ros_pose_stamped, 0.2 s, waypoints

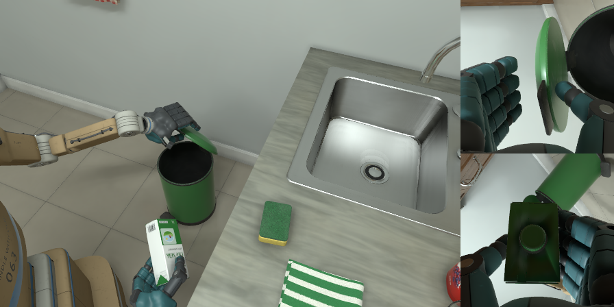R 462 -54 491, 51 82 -24, -72 26 -64, 55, tips 0 -47 180, 43 34 183, 14 34 183, -14 34 183, -43 34 183. L 676 437 557, 75 25 -61, -61 -8 -79, 56, tips 0 42 180, 43 -39 183, 14 -39 183, -14 -39 183, -43 -39 183. Camera 477 -531 1550, 24 60 -76, 93 -38 0
right_pose: {position: {x: 0.4621, y: -0.0543, z: 0.4910}, orientation: {x: -0.600, y: 0.511, z: 0.091, w: 0.609}}
right_gripper: {position: 0.0547}
right_thumb: {thumb_x: 0.0000, thumb_y: -0.0468, thumb_z: 0.1800}
right_index: {index_x: 0.0427, index_y: 0.0337, index_z: 0.1834}
right_middle: {middle_x: 0.0142, middle_y: 0.0337, middle_z: 0.1834}
right_ring: {ring_x: -0.0142, ring_y: 0.0337, ring_z: 0.1834}
right_little: {little_x: -0.0427, little_y: 0.0337, little_z: 0.1834}
left_pose: {position: {x: 0.6760, y: 0.4375, z: 0.5573}, orientation: {x: -0.695, y: 0.568, z: -0.237, w: 0.372}}
left_gripper: {position: 0.0559}
left_thumb: {thumb_x: 0.0000, thumb_y: 0.0425, thumb_z: 0.1797}
left_index: {index_x: 0.0427, index_y: -0.0392, index_z: 0.1834}
left_middle: {middle_x: 0.0142, middle_y: -0.0392, middle_z: 0.1834}
left_ring: {ring_x: -0.0142, ring_y: -0.0392, ring_z: 0.1834}
left_little: {little_x: -0.0427, little_y: -0.0392, little_z: 0.1834}

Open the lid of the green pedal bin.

right_pose: {position: {x: 0.4619, y: -0.0546, z: 0.4907}, orientation: {x: -0.599, y: 0.511, z: 0.093, w: 0.610}}
right_gripper: {position: 0.0397}
right_thumb: {thumb_x: 0.0000, thumb_y: -0.0367, thumb_z: 0.1789}
right_index: {index_x: 0.0427, index_y: 0.0284, index_z: 0.1825}
right_middle: {middle_x: 0.0142, middle_y: 0.0284, middle_z: 0.1825}
right_ring: {ring_x: -0.0142, ring_y: 0.0284, ring_z: 0.1825}
right_little: {little_x: -0.0427, little_y: 0.0277, little_z: 0.1814}
left_pose: {position: {x: 0.7175, y: 0.4560, z: 0.5745}, orientation: {x: -0.709, y: 0.563, z: -0.224, w: 0.360}}
left_gripper: {position: 0.0554}
left_thumb: {thumb_x: 0.0000, thumb_y: 0.0412, thumb_z: 0.1795}
left_index: {index_x: 0.0427, index_y: -0.0390, index_z: 0.1831}
left_middle: {middle_x: 0.0142, middle_y: -0.0390, middle_z: 0.1831}
left_ring: {ring_x: -0.0142, ring_y: -0.0390, ring_z: 0.1831}
left_little: {little_x: -0.0427, little_y: -0.0390, little_z: 0.1831}
